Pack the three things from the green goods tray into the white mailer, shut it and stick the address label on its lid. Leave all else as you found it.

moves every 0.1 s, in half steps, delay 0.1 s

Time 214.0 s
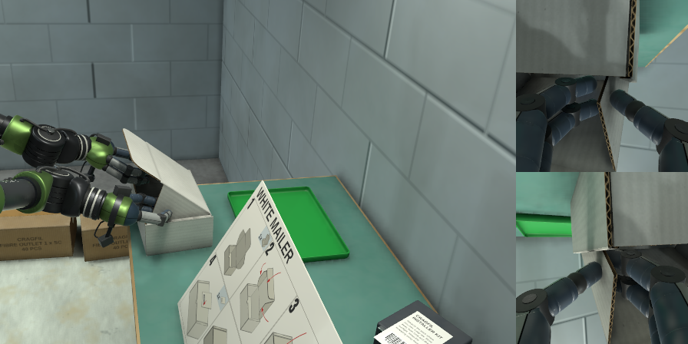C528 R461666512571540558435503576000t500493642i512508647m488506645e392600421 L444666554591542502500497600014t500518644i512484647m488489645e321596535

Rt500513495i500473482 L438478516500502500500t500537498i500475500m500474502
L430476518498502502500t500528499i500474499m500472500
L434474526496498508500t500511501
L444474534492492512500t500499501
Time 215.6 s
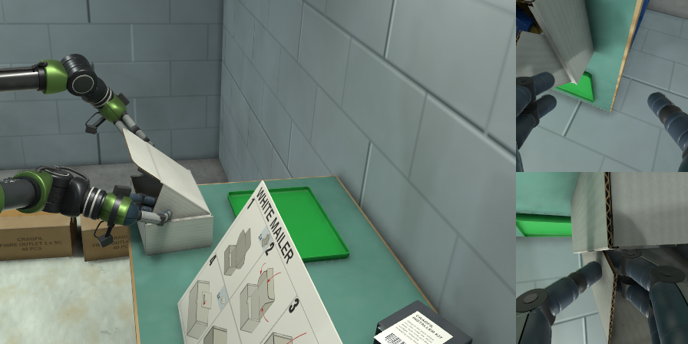C528 R461666512571540558435503576000t500492643i512508647m488506645e392600421 L440660579568572487485532594086t500552645i512449647m488449646e334599525

L590496512438548522500
L582492506438550520500
L574488500440548518500
L566486494442546516500
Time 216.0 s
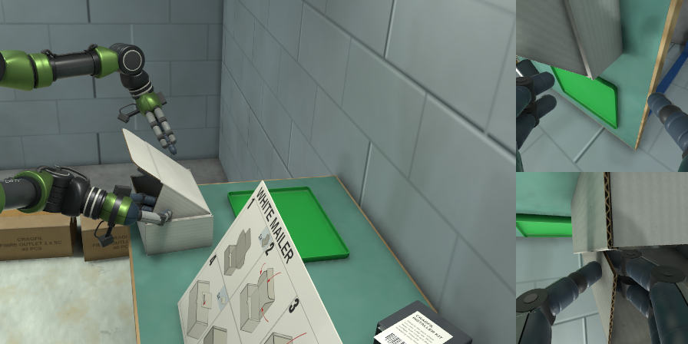C528 R461666512571540558435503576000t500492643i512508647m488506645e392600421 L457660581548567443502564577086t500552645i512449647m488449646e360600543

L556488480450540514500
L546494462460532510500
L538506438474522506500
L532520414
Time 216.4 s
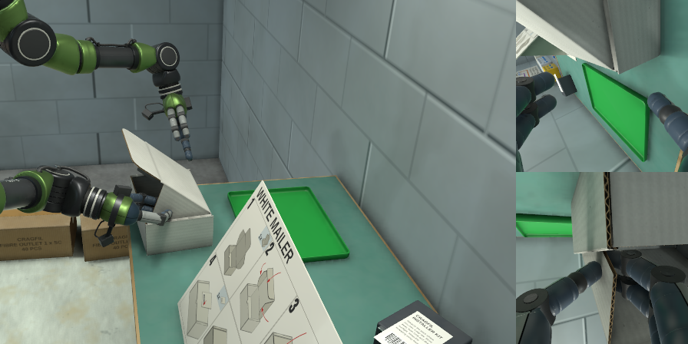C528 R461666512571540558435503576000t500492643i512508647m488506645e392600421 L466659578529550418512583555086t500552645i512449647m488449646e381592561

Rm500496498 L526528406496506500500
L518528410500502498500
L510522430502502496500
L502514456502502494500
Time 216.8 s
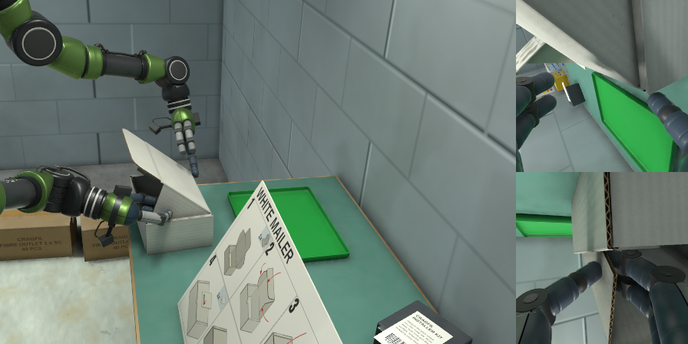C528 R461666512571540558435503576000t500493643i512508647m488506645e392600421 L470663564525547415514585551086t500552645i512449647m488449646e386591559

L496508478
hold
hold
hold
